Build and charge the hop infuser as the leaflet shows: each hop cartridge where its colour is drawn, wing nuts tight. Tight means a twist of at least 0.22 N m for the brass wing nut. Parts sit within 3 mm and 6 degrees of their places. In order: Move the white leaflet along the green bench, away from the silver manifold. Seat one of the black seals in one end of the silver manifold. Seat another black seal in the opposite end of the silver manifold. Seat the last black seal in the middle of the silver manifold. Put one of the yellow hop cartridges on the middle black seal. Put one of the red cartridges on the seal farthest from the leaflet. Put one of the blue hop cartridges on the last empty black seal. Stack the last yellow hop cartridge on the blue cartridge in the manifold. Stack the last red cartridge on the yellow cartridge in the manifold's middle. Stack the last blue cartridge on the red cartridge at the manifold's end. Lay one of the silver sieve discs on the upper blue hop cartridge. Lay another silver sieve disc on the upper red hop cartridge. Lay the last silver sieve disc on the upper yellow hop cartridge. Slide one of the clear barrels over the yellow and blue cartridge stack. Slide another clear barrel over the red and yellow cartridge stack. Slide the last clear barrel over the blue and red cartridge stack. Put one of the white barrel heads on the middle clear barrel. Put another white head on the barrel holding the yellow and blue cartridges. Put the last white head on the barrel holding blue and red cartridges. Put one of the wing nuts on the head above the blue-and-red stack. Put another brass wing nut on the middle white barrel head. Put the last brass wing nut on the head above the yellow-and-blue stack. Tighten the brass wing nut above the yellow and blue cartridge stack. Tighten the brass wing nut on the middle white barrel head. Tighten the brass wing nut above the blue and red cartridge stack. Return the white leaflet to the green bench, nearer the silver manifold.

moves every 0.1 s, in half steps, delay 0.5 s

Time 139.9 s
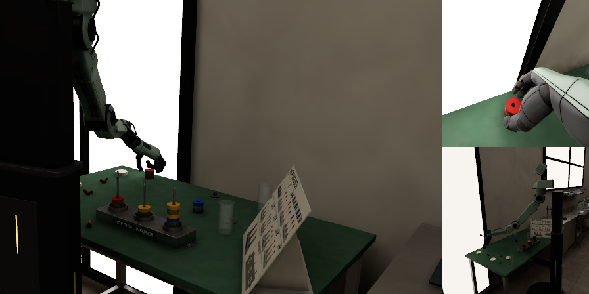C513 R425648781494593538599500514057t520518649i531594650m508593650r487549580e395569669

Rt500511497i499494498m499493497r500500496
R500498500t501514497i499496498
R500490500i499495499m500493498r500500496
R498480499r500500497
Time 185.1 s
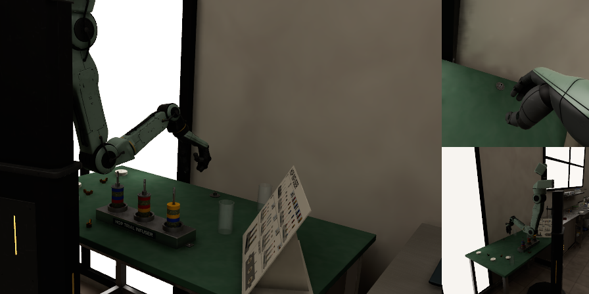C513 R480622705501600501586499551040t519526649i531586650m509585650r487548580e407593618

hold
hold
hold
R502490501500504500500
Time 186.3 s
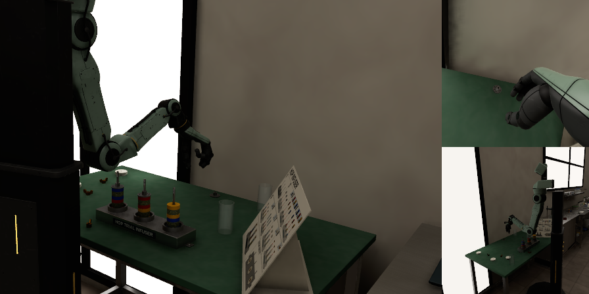C513 R482618708501600501590499543040t519526649i531586650m509585650r487548580e409592623

R532546535499528497500
R529548533501526498500
R525550528501524498500
R520550520500522500500
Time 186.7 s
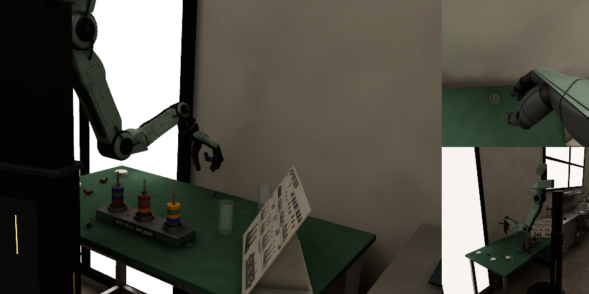C513 R493626720500600500598500520040t519526649i531586650m509585650r487548580e417586637

R515546514500518500500
R506536506501510498500
R500524500
R498512499
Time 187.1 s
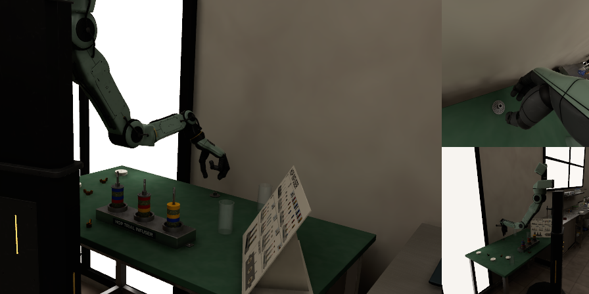C513 R500636728500600500600500500040t519526649i531586650m509585650r487548580e423578649

hold
hold
hold
hold
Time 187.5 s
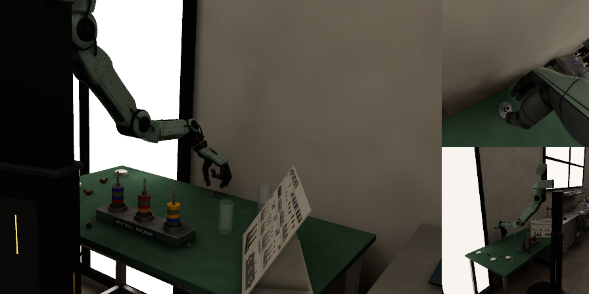C513 R502646730500600500599500489040t519526649i531586650m509585650r487548580e428571657

R500510500t500502500i500498500m500499500
R500522500t500505500i500495500m500495500
R501530498t500506500i500494500
R500528500i500494500m500495500
R500520500t500504500i500494500m500495500
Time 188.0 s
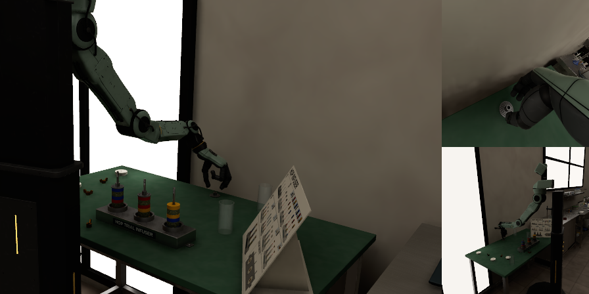C513 R502646730500600500599500489040t519526649i531586650m509585650r487548580e428571657

R500510500t500504500i500494500m500495500
R500504500t500504500i500494500m500495500
Rt500504500i500494500m500495500
Rt500504500i500494500m500495500
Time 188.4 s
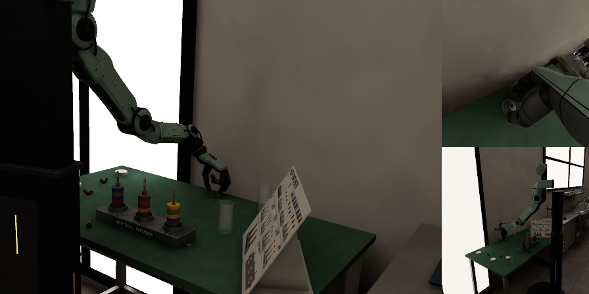C513 R502652730500600500599500489030t519531649i531580650m508581650r487548580e428569659

Rt500504500i500494500m500495500
Rt500504500i500494500m500495500
Rt500505500i500493500m500495500
Rt500505500m500494500
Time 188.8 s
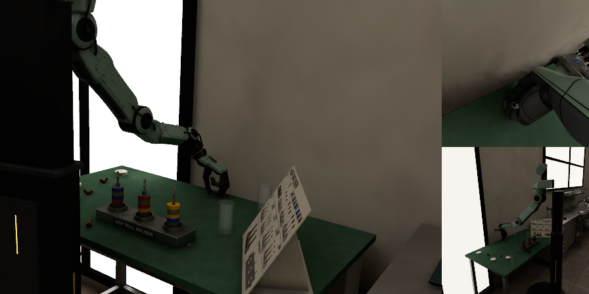C513 R503654730500600500599500489018t519536649i531572650m508574650r487548580e429568660

Rt500503499i499497499m500499499
Rt501507498i499497498m499497498r500501498
R498502499t501512496i498495497m499496497r500500496
hold
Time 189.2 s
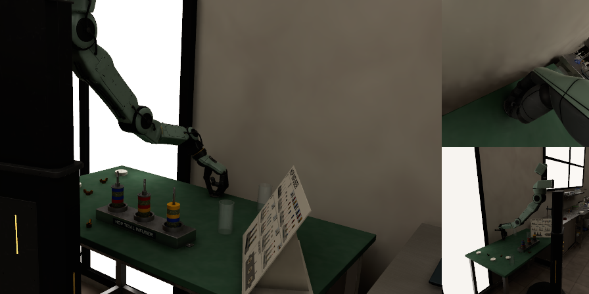C513 R503654730500600500599500489009t520540649i531566651m509569650r487548580e429568660

R500498500t501512497i498493498m500494498r500500496
R500490500r500500497
R500480500r500500497
R500466500r500500497
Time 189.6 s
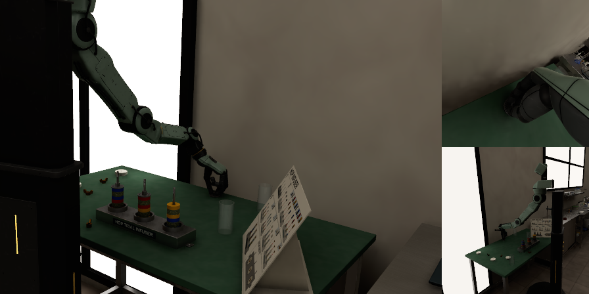C513 R502654730500600500599500489005t519541649i531564650m508568650r487549578e429568660

R500452500
R500450500r500501497
R500458500
R500476500
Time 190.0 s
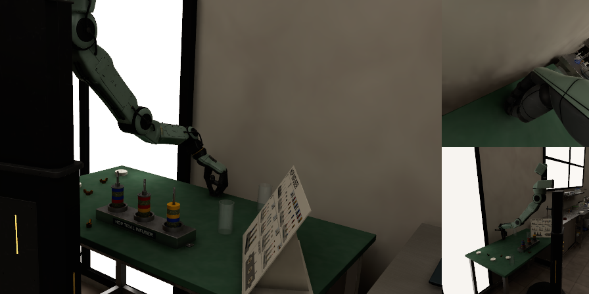C513 R502652730500600500599500489005t519542649i531564651m508567650r487548574e429569659

Rm499494497r500501498
R500500500
hold
Rr499502499
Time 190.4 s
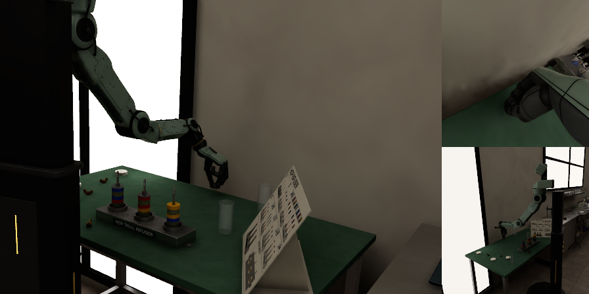C513 R502643730500600500599500489005t519542649i531564651m508567650r487549570e427572657

hold
R501494498
R499486497500496500500
R497476486500492500500
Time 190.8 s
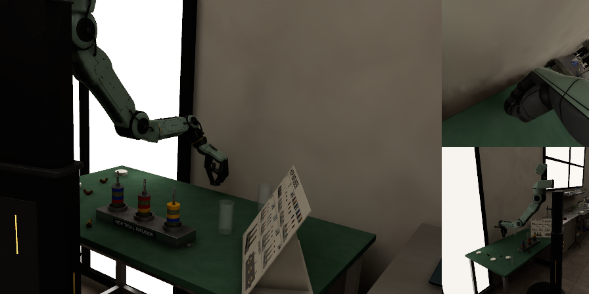C513 R502641730500600500599500489004t519542649i531564651m508567650r487550568e427572656

R492466469500488500500
R488462452500484500500
R483468437499482502500
R481474433499482502500
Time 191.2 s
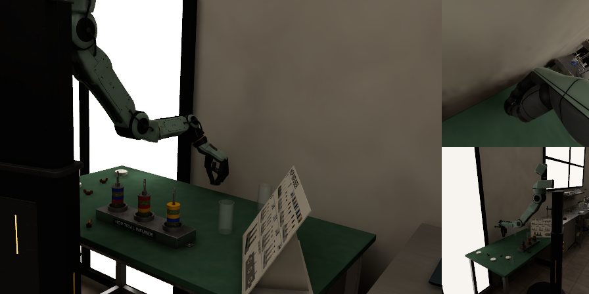C513 R502640730500600500599500489004t519542649i531564651m508567650r486552567e427572656

R483480434500482500500
R483488437498484499500
R487494454497488501500
R492496471499494502500
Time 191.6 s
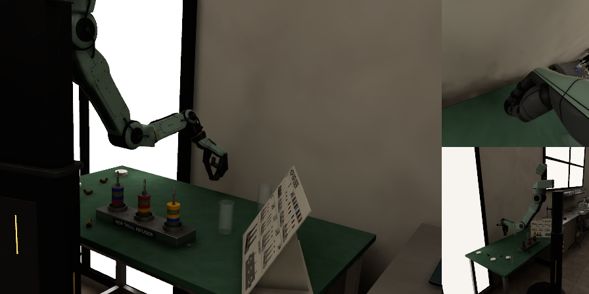C513 R500632722501600500600499500004t519542649i531564651m508567650r486552567e423579648

hold
hold
R500500500
hold
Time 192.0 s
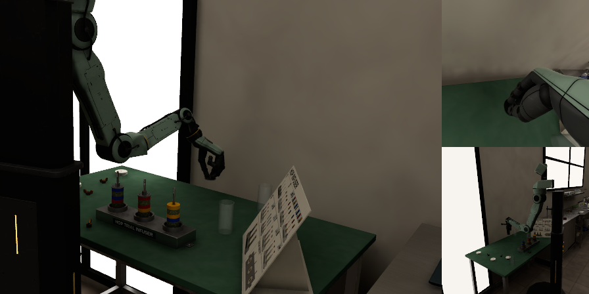C513 R496629708501600500599499513004t519542649i531564651m508567650r486552567e417588633

B499500500
B491500500
R500500500 B478500500
R499498494500498500500 B466500500
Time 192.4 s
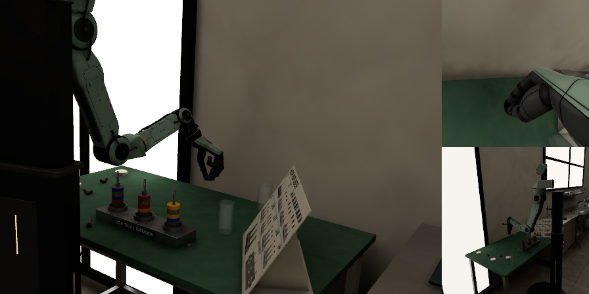C513 R496628706500600500599500514004t519542649i531564651m508567650r486552567e415589630

B461500500
B463500500
B473500500
R502504508
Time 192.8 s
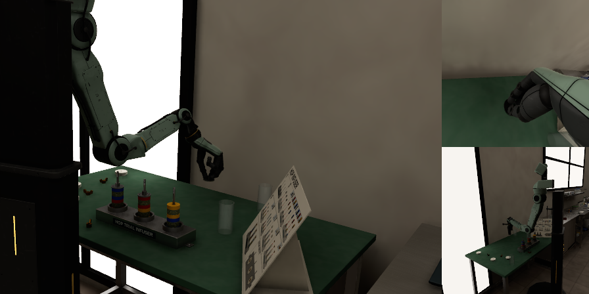C513 R495629704500600499599500514004t519542649i531564651m508567650r486552567e415589629

hold
hold
hold
hold
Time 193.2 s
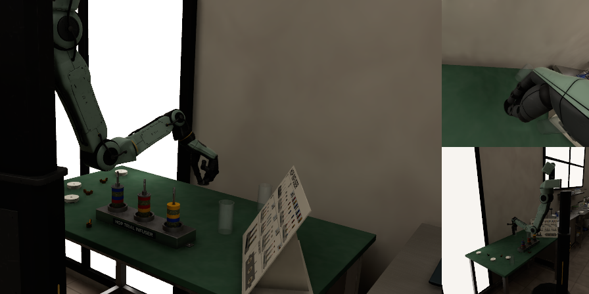C513 R490628686500600500599500515004t519542649i531564651m508567650r486552567e410589613

hold
hold
hold
hold
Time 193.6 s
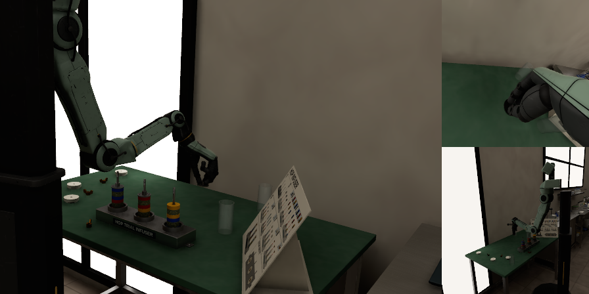C513 R490629687500600499599500515004t519542649i531564651m508567650r486552567e410589611

hold
R497486493500496500500
R496472488500492500500
R490460467500486500500
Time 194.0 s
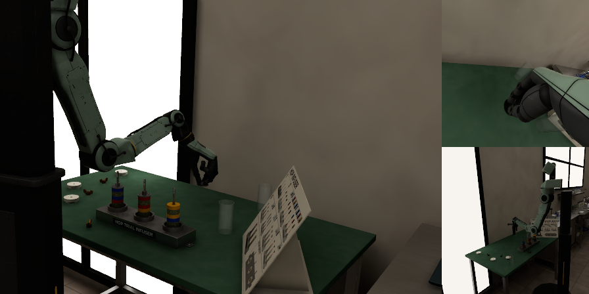C513 R490628686500600500599500515004t519542649i531564651m508567650r486552567e410589611

R483450444500480500500
R478446424500474500500
R475450410500472500500
R472456403498472499500
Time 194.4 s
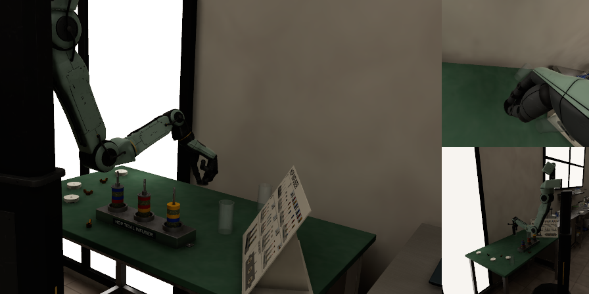C513 R490626686500600499599500517004t519542649i531564651m508567650r486552567e410589611

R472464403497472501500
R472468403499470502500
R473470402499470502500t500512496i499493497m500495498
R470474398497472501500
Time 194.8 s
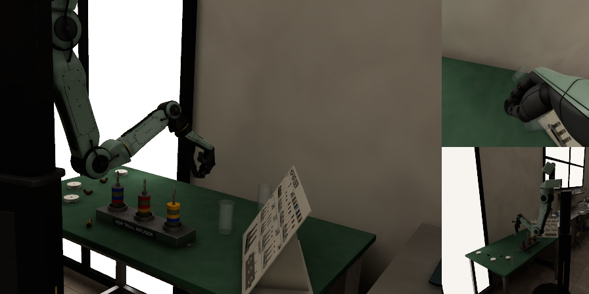C513 R486615672501600500594499533004t519542649i531564651m508567650r486552567e406592602

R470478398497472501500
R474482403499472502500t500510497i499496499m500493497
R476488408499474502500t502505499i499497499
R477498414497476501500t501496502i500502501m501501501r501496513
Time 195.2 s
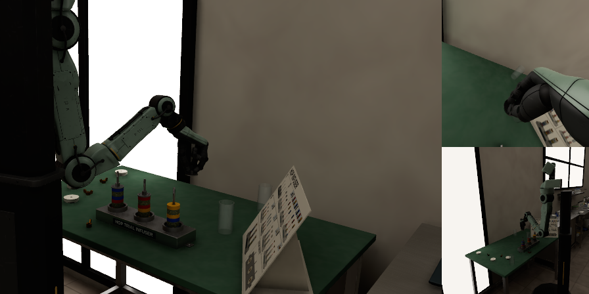C513 R480607651502600500585498553003t519543649i530563650m507567650r486552567e397595589

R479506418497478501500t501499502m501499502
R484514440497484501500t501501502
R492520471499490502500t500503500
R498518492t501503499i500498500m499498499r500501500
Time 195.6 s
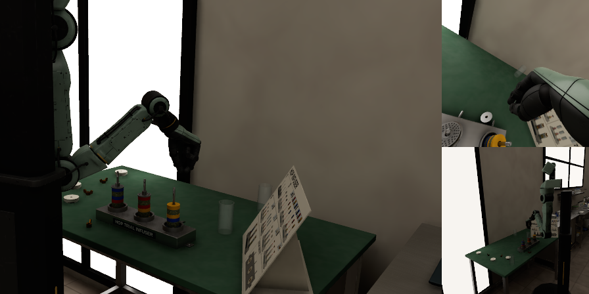C513 R473603629502600501571498570000t519549647i530560649m508563648r486552567e389596582

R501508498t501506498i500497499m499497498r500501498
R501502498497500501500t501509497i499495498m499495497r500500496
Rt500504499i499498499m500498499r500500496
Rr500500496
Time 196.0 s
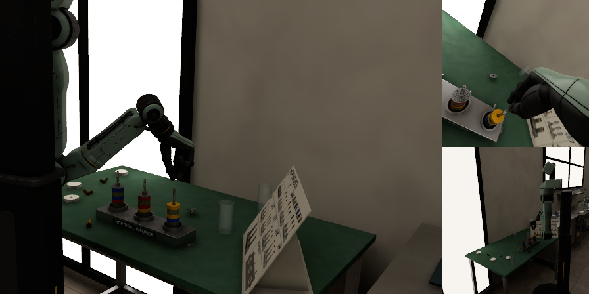C513 R469604614503600501560498580000t519548649i530562650m509562650r487548580e383596580

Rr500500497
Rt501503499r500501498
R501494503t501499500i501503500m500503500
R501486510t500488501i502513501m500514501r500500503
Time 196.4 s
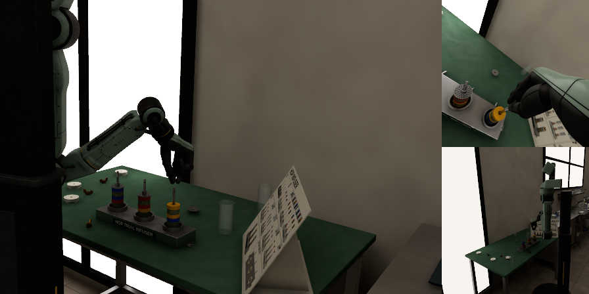C513 R469606614503600500559499580000t519550648i531561650m508561649r487548577e382596580

R507492533t500480500i501518501m501523501r500499506
R512508560t500480500i500517500m500520500
R516524579i499513499
R517536592502500501500
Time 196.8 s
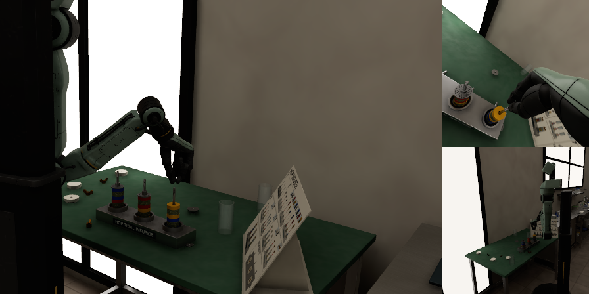C513 R469606614502600500559499580000t519549648i530561650m508561650r487549574e382596580

R518544597
R519546596
R519548593503500499500
R517552592
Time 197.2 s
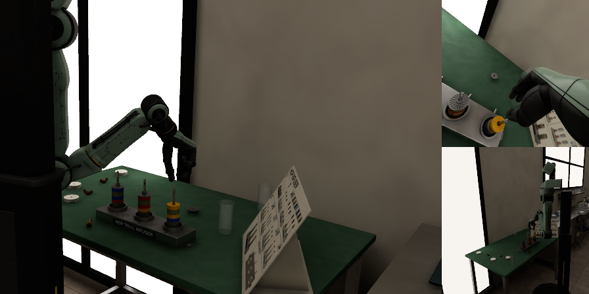C513 R472607626502600499559500580035t519528649i531581650m508584650r487548579e387596581

R517556592503500499500
R517558589
R516560586503500499500
R518564583
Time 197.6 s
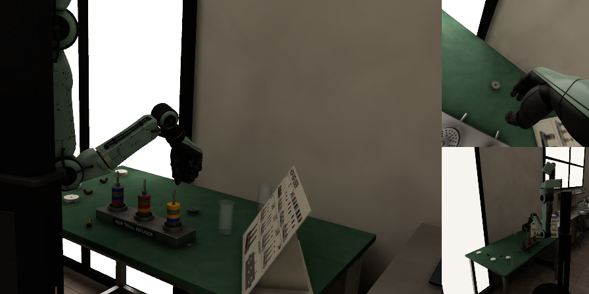C513 R475615644501600499559500580039t520527649i531585650m508585650r487548579e391596583

R516568572
R511568557
R506556532503500499500
R502538511
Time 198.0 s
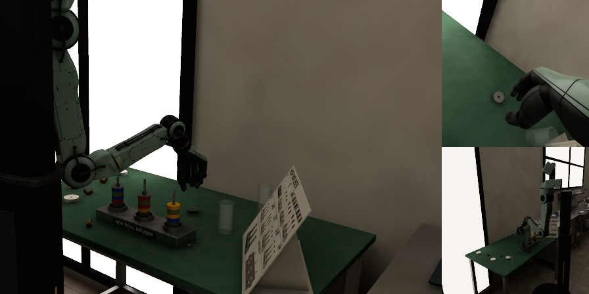C513 R479628664500600499559501581039t520527649i531585650m508585650r487548579e398595588

R500522500
hold
hold
hold
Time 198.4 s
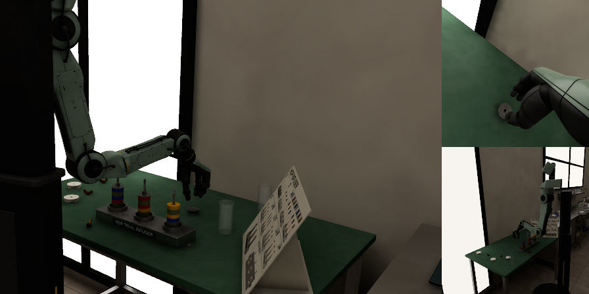C513 R482644679500600499559501581039t520527649i531585650m508585650r487548579e404594596

hold
R500498500
R500486500e500486500
R500468500e500468500
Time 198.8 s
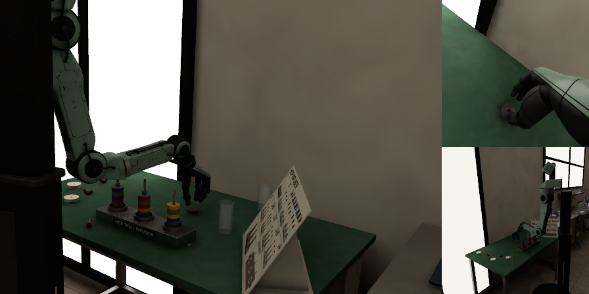C513 R482646679500600500559500581039t520527649i531585650m508585650r487548579e404594596

R500456500e500458500
R500452500e500458500
R500456500e500460500
R500466500e500460500
R500482500e500472500
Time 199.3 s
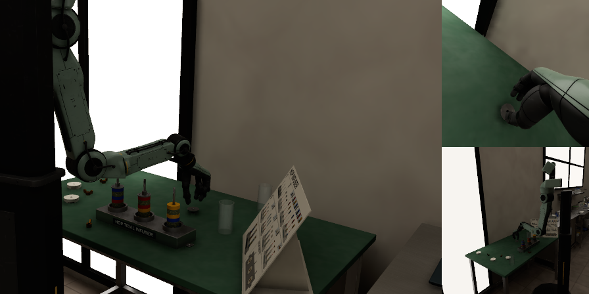C513 R482644680500600500559500581039t520527649i531585650m508585650r487548579e404593595

hold
hold
hold
hold
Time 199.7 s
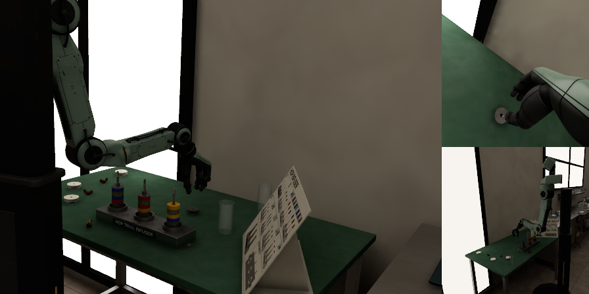C513 R482634680500600500559500580039t520527649i531585650m508585650r487548579e404583596

hold
B505500500
B518500500
R501502503 B532500500
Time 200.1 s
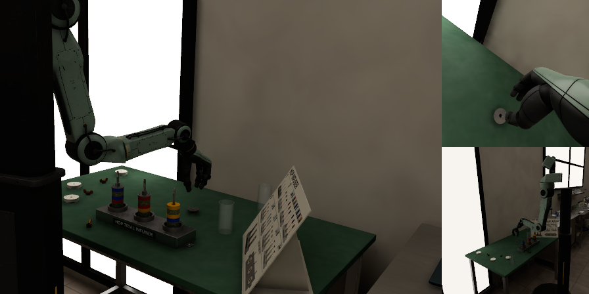C513 R482633680500600500559500581039t520527649i531585650m508585650r487548579e404580596

B541500500
B544500499
B540500499
B530500500
B517500500
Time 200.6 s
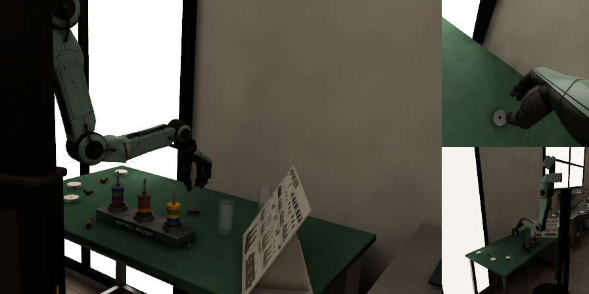C513 R483632682500600501559499581039t520527649i531585650m508585650r487548579e405580599

hold
hold
hold
hold
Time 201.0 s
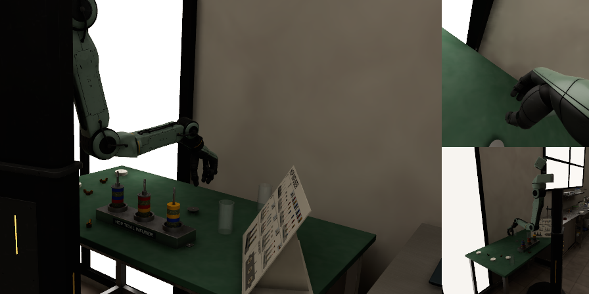C513 R489633701500600500559500580039t520527649i531585650m508585650r487548579e410580616

hold
hold
hold
hold
